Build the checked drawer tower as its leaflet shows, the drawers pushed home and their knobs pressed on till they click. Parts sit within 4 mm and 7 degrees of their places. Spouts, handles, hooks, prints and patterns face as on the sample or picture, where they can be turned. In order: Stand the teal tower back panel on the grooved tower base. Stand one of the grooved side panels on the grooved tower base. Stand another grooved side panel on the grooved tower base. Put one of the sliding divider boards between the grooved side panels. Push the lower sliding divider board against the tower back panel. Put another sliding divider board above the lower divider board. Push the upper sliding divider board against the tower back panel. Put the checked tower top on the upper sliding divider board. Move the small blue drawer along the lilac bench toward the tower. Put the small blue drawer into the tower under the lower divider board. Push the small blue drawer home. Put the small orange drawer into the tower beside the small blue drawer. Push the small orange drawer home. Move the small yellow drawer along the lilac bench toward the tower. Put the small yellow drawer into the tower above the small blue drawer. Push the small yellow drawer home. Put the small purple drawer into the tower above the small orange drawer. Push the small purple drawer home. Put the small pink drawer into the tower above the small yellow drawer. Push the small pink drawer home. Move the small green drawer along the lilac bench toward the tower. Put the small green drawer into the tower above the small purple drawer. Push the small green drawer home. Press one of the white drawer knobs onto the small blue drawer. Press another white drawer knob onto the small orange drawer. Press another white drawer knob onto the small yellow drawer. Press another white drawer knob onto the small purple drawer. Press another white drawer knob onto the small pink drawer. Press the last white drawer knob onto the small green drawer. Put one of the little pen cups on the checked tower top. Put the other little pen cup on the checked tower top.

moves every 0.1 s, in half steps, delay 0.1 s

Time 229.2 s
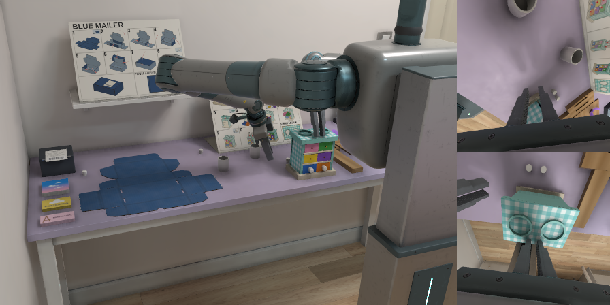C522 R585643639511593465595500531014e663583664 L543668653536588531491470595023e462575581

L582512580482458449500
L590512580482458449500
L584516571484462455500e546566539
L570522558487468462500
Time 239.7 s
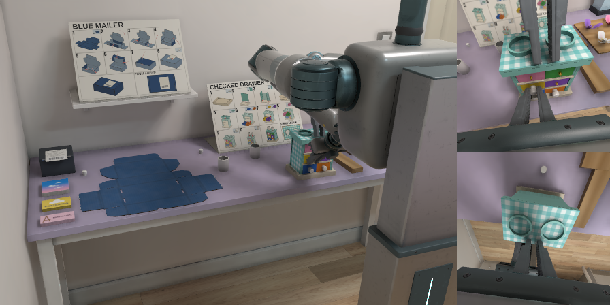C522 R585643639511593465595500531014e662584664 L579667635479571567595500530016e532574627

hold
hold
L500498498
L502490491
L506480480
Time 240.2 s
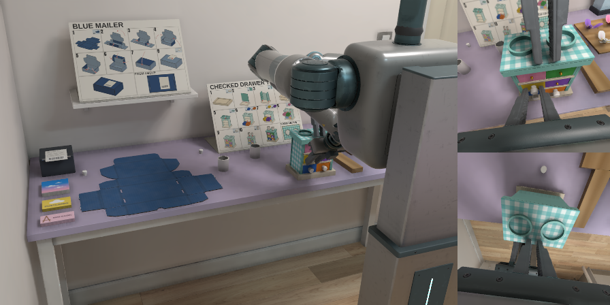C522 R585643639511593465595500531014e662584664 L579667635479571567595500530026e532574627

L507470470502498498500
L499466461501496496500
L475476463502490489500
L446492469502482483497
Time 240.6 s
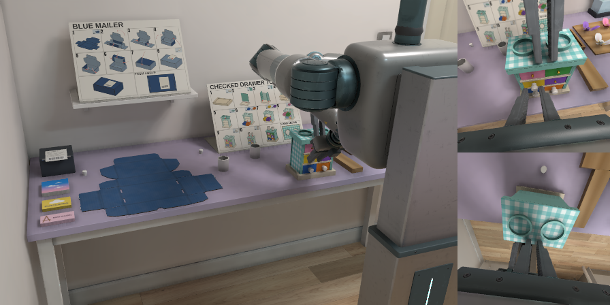C522 R585643639511593465595500531014e662584664 L579662630479571567595499531026e533573628

L413508477504470472500
L390516484506460462500
L378516505505452452500
L379512529508444445500
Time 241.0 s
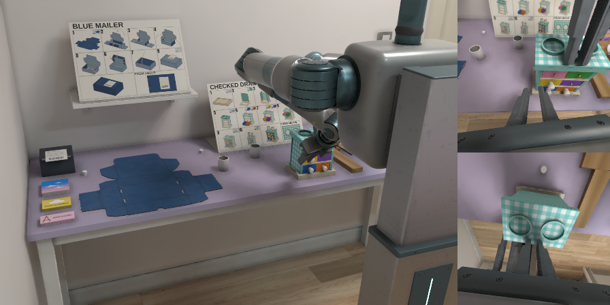C522 R585643639511593465595500531014e662584664 L567662626479573565588485545023e517576623

L388506558507440441500
L396502575509438439500e329480379
L400498584509440439500e351482374
L402496586509440439500e376486378
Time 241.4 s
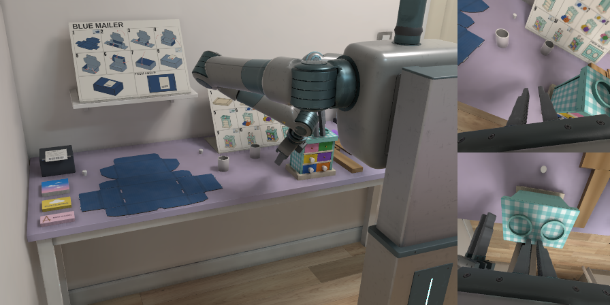C522 R585643639511593465595500531014e663584664 L547664634483577562557456570023e484575605

L405496587509440439500e398500384
L405496589511440438500e419504395
L405498587511440438500
L405496587509438439500
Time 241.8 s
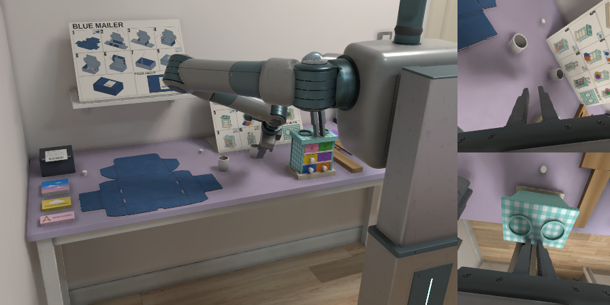C522 R585643639511593465595500531014e663583664 L530663649489579561508440580023e464574585

L404498585508438437500
L404502585509438439500e471522443
L403510579511440438500e479528451
L403518577511440438500e488532466
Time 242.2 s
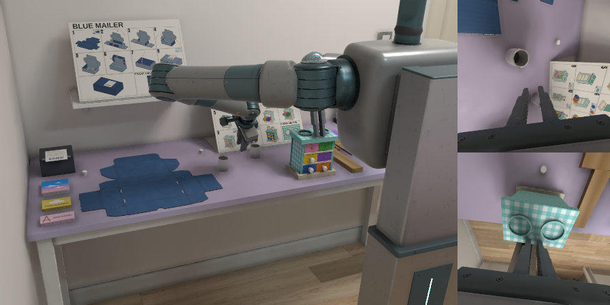C522 R585643639511593465595500531014e663583664 L513663664496579562456443570023e456577571

L401530570509440439500
L398540564509438439500
L396548558509438439500
L397554554509440441500
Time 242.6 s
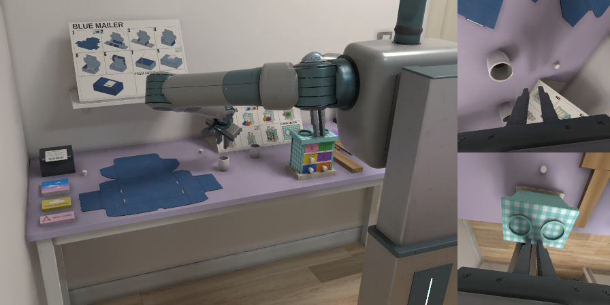C522 R585643639511593465595500531014e663583664 L495667677502576565417465543023e454583565

L407550552509448449500
L423542550507458459500e517532521
L449528546504472474500e520516532
L474516539501486487500e519506537
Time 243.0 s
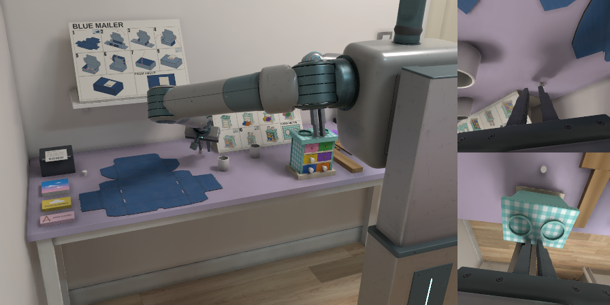C522 R585643639512593465595500531014e663584664 L476677687504571570400497509023e457591566

L489504525
L499500513
hold
hold
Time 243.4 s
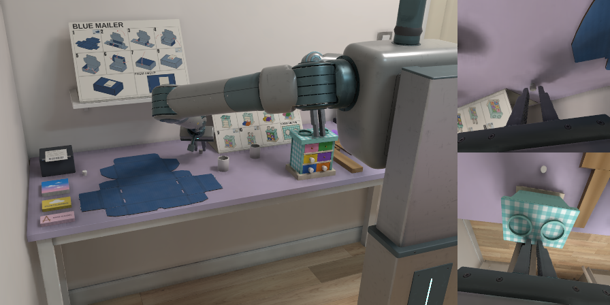C522 R585643639512593465595500531014e663584664 L473678691504571571400500505023e458591569

hold
hold
L504500501
L506500501
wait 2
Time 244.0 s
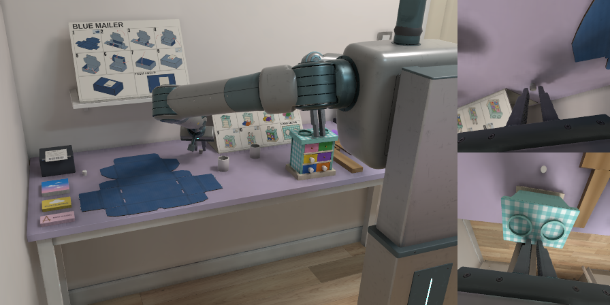C522 R585643639511593465595500531014e663584664 L474678692504571571400500505023e458591569

L502500500
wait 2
L501506506
L503512514
L502520520500498498500
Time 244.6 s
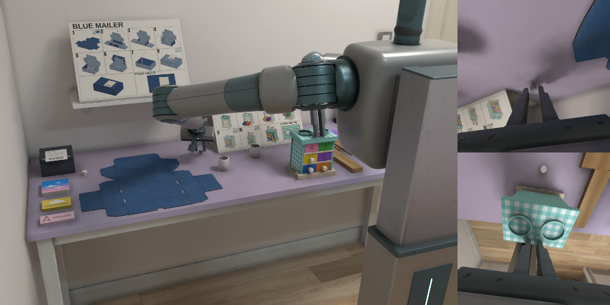C522 R585643639511593465595500531014e663584664 L474679692504571571400500505023e459592570

L505520521
L502518518
L503512512
hold
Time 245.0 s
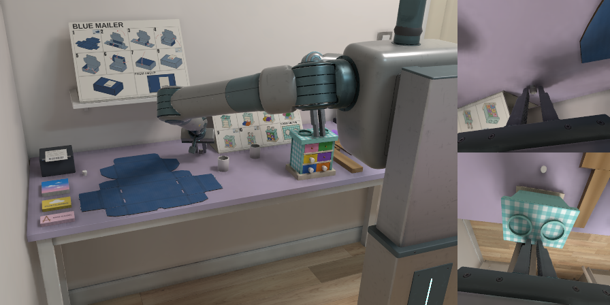C522 R585643639511593465595500531014e663584664 L474682696504571570400501505023e461594574

hold
L502500502
L502500502500500502477
hold
hold
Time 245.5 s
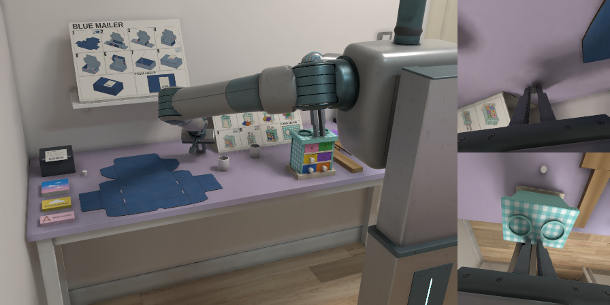C522 R585643639511593465595500531014e663584664 L474682696503571571400500505016e462594574

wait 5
L500500500
hold
hold
hold
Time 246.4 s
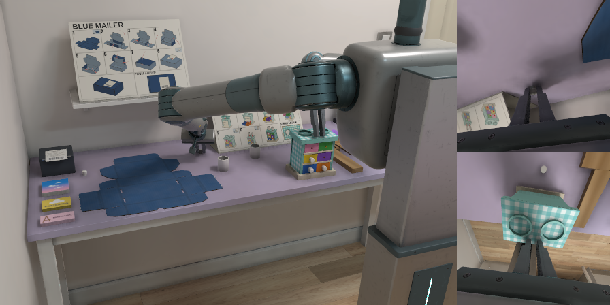C522 R585643639511593465595500531014e663584664 L474682696503571571400500505016e462594574

L502492489
L501482479
L506474462
L518474451500502500500
L538478452499508506500
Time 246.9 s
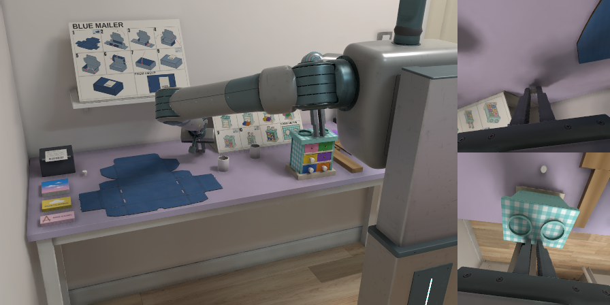C522 R585643639511593465595500531014e663584664 L474679692503571571400500504016e458593568

L563482463499514513500e489494480
L592484473497524521500
L611482475496530530500
L622482466494536536500
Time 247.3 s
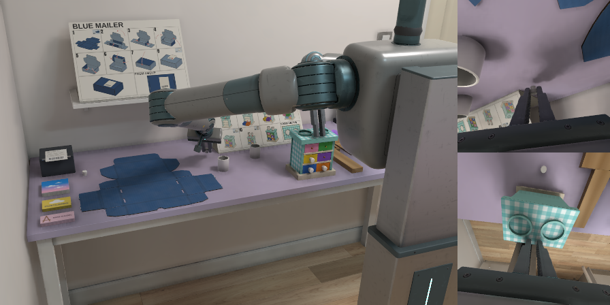C522 R585643639511593465595500531014e663584664 L485676685503572570401491514016e457593565

L623480454495542540500
L618480441494546546500e506478525
L611480428493552551500
L605480421492554553500
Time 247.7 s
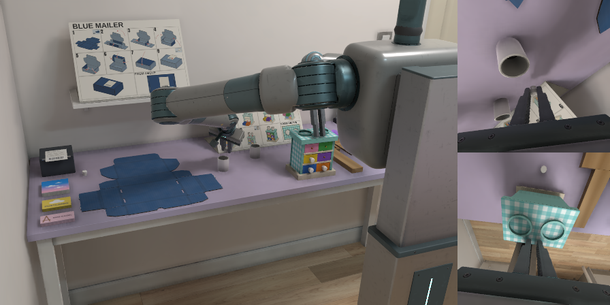C522 R585643639511593465595500531014e662584664 L506673676502574567414467538016e458590569

L600480416490554554500
L599482414490554556500e519472547
L599482412490556556500e528470559
L598482414492556555500e541472573
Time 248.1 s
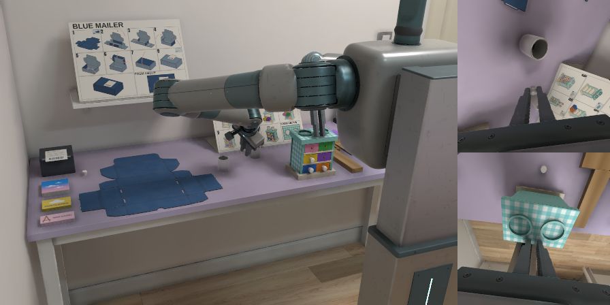C522 R585643639511593465595500531014e662584664 L521670663499577564440448561016e459587573

L598482414492556555500
L598480414490554556500
L599480412490554558500
L599480412490554558500e600486615
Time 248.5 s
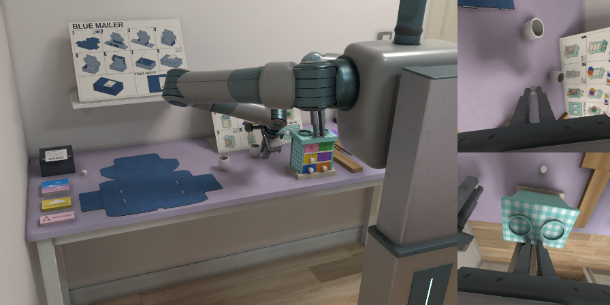C522 R585643639511593465595500531014e662584664 L540666646493578562490438578016e470583590

L599482414490556558500e624486622
L600482418490556558500e645490623
L602484424491556559500e671496621
L606490441491558559500
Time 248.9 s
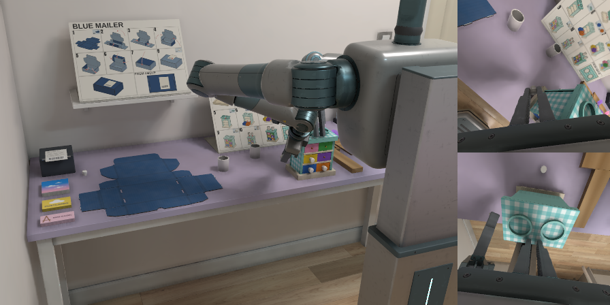C522 R585643639511593465595500531014e662583664 L555662633488578562531444577016e486581606

L611496465491558561500
L616506494491558561500
L617514517491558559500
L610518533492554555500
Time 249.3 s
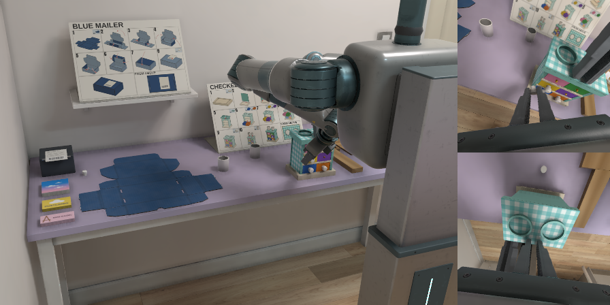C522 R585643639511593465595500531014e662584664 L574661625482575564573467560016e520580624

L596520536492548547500
L571518535495536534500
L544516533497524523500
L519514531498512511500
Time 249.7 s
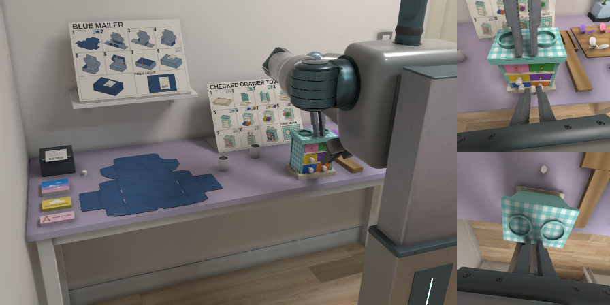C522 R585643639511593465595500531014e662584664 L592665631478571567593495536016e546575629

L502510528499506504500
L494504520
hold
hold
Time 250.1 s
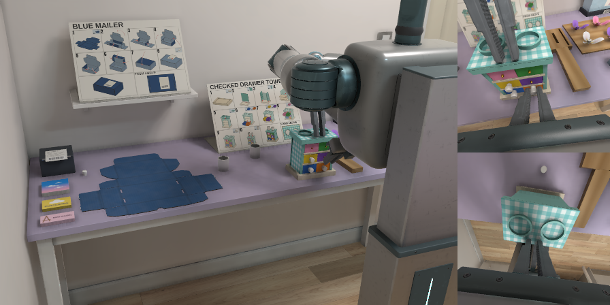C522 R585643639511593465595500531014e662584664 L594667636478571567595500530016e549574629

hold
hold
hold
L498500498
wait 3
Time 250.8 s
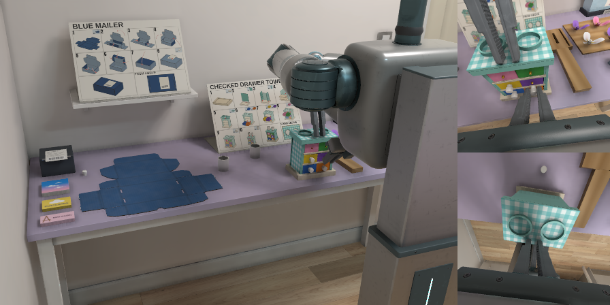C522 R585643639511593465595500531014e662584664 L594667637479571567595500530016e548573629

L498500500
L496500501
L494500501
L495500503
L497500507
L498500509
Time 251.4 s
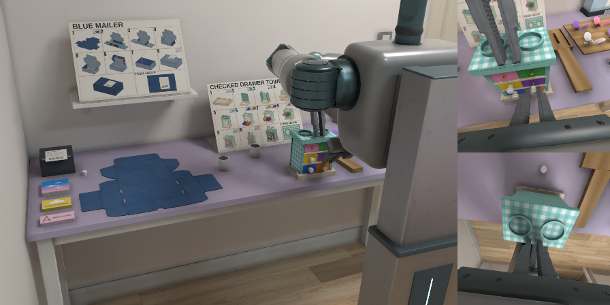C522 R585643639511593465595500531014e662584664 L593667637479571567595500530016e547573629

L496500511
L496500511
R506530492 L495502515
R506532490 L494502518
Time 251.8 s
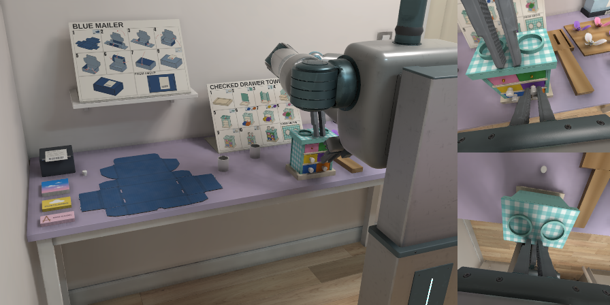C522 R585643639511593465595500531014e662584664 L592667639479571567595500530016e546572629

R508532488 L492502520
R507532486 L491504523
L489504523
hold
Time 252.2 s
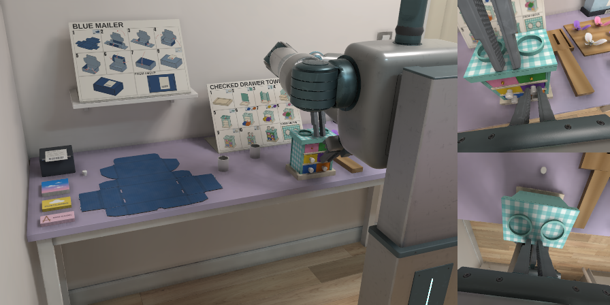C522 R585643639511593466595500531014e663583664 L592667640479571567595500530016e545572629

hold
L490504521
R508532488 L491502516
R506530490 L494502508
R506530492 L498500498
R505530495 L500498492
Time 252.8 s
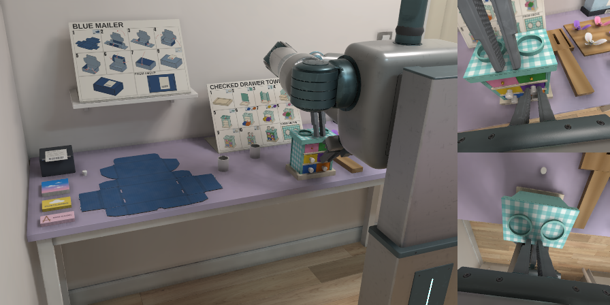C522 R585643639511593466595500531014e662583664 L592667640479571567595500530016e545572629

L501498485
L502498483
L501500487
hold
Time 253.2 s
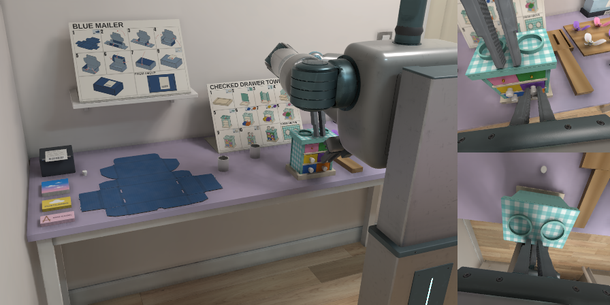C522 R585643639511593465595500531014e662584665 L593667638479571568595500530016e546573629

hold
hold
L497500503
L496500509
L493500514
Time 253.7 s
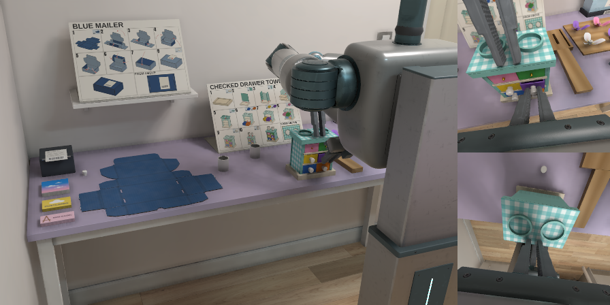C522 R585643639511593465595500531014e662584664 L593667638479571568595500530016e547573629

L493500516
L494498512
hold
L498500500
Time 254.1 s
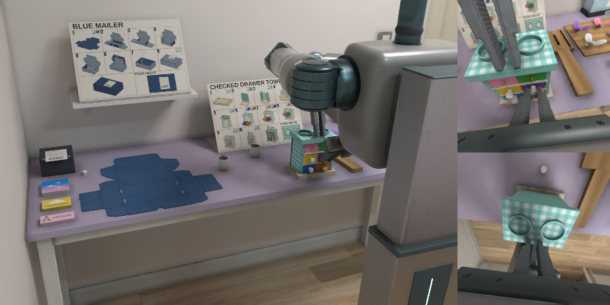C522 R585643639511593465595500531014e662584664 L592667640479571567595500530016e546572629

L498500498500500500510
hold
L500498498
L502490491
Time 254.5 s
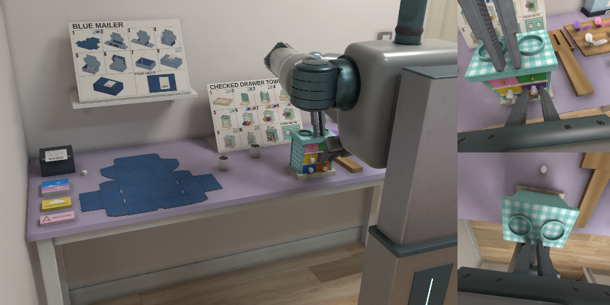C522 R585643639511593465595500531014e662584664 L592667640479571567595500530026e545572629

L506480480
L505468468500498500500
L499462459497498497500
L476468458490494492500
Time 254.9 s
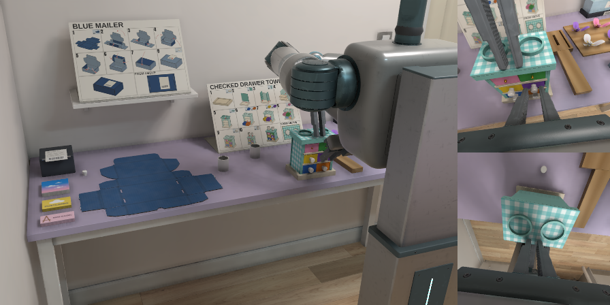C522 R585643639511593465595500531014e662584664 L593663636479571567595500530026e547570629

L446480461482490486497
L415490460474486477500
L394494456469482472500
L386494458466482469500
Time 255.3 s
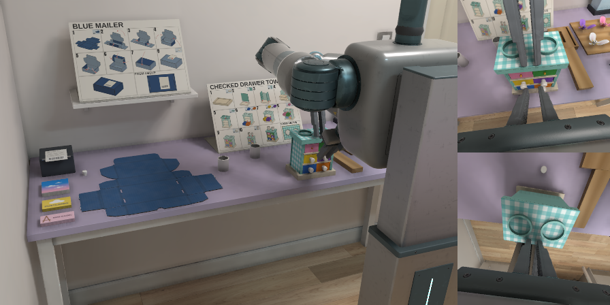C522 R585643639511593465595501531014e662584664 L583659629482580557593494536023e526566626

L387496462464480469500
L392498477464482469500
L400502494464480469500e319452387
L410506520464480469500
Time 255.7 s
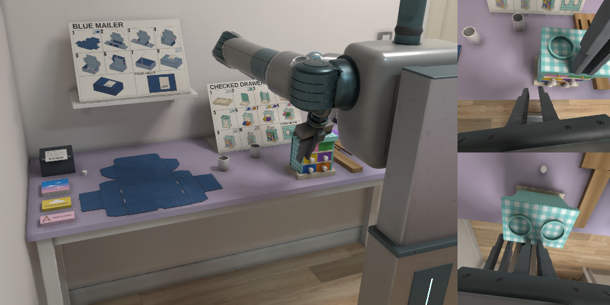C522 R585643639511593465595500531014e662584664 L566659623491591540587488547023e498561615

L421510542464480469500
L434514570464482469500
L442518589466482469500
L452520607469482470500
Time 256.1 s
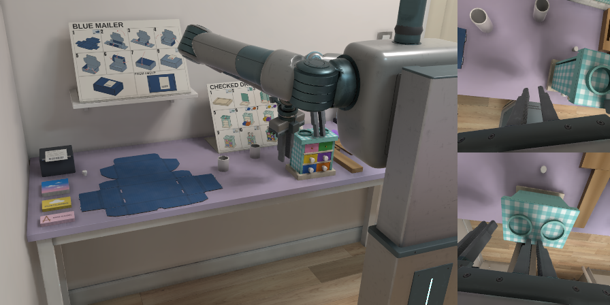C522 R585643639511593465595500531014e663583664 L550661631508598516577484562023e474553596

L460522612469482470500
L476524612469482470500
L491522607467482471500
L518522596466482469500
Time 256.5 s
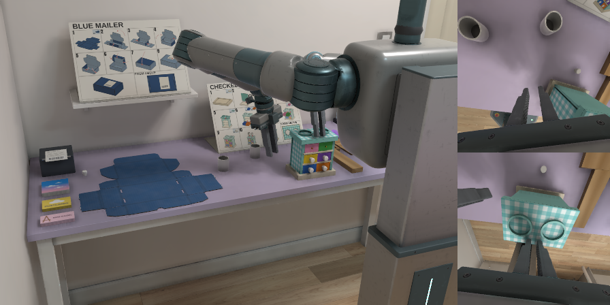C522 R585643639511593465595500531014e662583664 L543664648522597501568484572023e474559596

L544520586466482469500
L574518572466482469500
L596516562466482469500
L612514553466480469500
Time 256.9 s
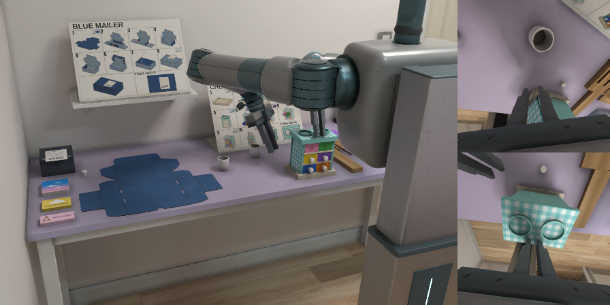C522 R585643639512593465595500531014e663583664 L549668664541590484557489582023e484574606

L617514547467480471500
L605518540472482476500
L585524532477488481500
L551530519487492487500
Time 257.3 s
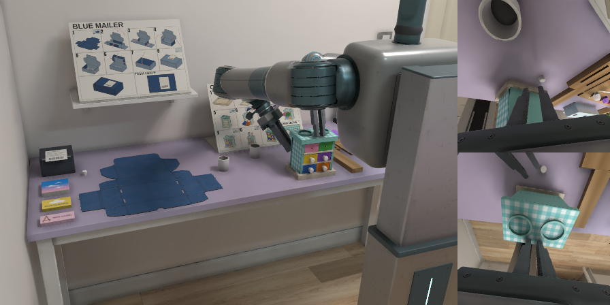C522 R585643639511593465595500531014e662583664 L568670673559576472546497589023e504589616

L525532509
L507522503
L500512500
hold
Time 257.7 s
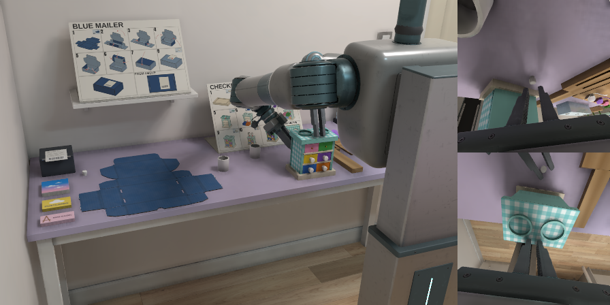C522 R585643639511593465595500531014e662583664 L575676676564570470542500591023e516597618

hold
hold
L500508500
L502518500
L502526498
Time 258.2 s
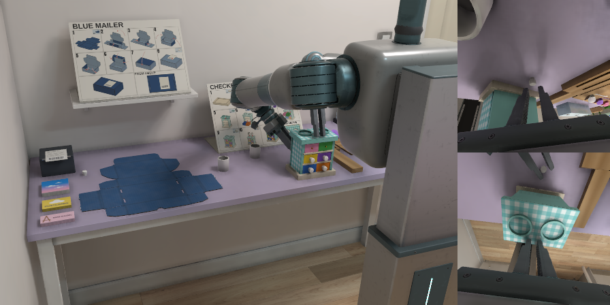C522 R585643639511593465595500531014e662583664 L575676676564571470542500591023e516597618

L502528498
L500524498
L500518498
hold
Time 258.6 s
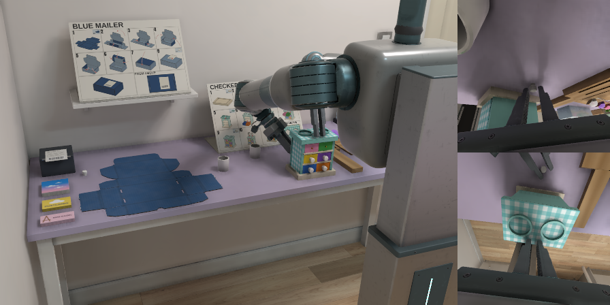C522 R585643639511593465595500531014e662583664 L575681676564571470542500591023e520601618

L502502498
hold
L502500498500498502477
L500500498
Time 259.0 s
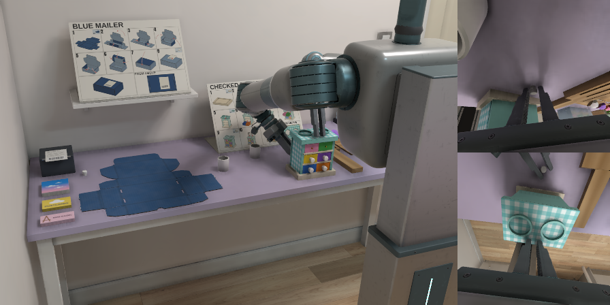C522 R585643639511593465595500531014e662583664 L575682676564571470542500591018e520601618

L500498498500500500500
hold
hold
hold
